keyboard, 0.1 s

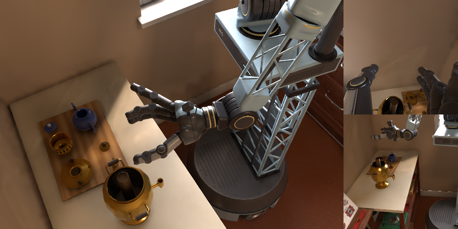R -116 750 489, -98 7 -19, -20 -13 97, 108, tips 0 -73 181, 30 126 155, 0 58 184, -30 58 184. Camera 2077, -3 81 59, 100 4 0

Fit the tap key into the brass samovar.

> x14 thumb 0 2 0 middle 0 -2 0 ring 0 -2 0
